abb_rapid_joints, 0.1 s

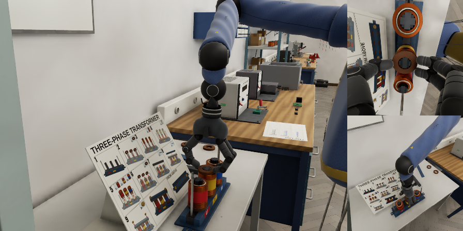R joints 102 9 -112 126 -67 -4 13, 503 84 125, 3 2 -100, -98 -19 -3, 48, tips 0 -37 161, 15 33 160, -15 33 160. Torso joints 794. Base. Camera 64 910 551, 55 -79 -26, -82 -57 1
MoveAbsJ [102.0,9.0,-111.9,125.6,-67.0,-3.7,13.0], vmax, fine, tool0;
g_MoveTo 47.7;
Set_thumb [0.0,-37.4,161.3];
Set_index [15.2,32.9,159.9];
Set_middle [-15.2,32.7,159.9];
Set_torso [793.9];
Set_base [0.0,0.0,0.0];

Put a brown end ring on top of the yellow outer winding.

g_MoveTo 32.8;
Set_thumb [0.0,-31.2,159.4];
Set_index [15.2,28.6,158.5];
Set_middle [-15.2,27.1,158.1];
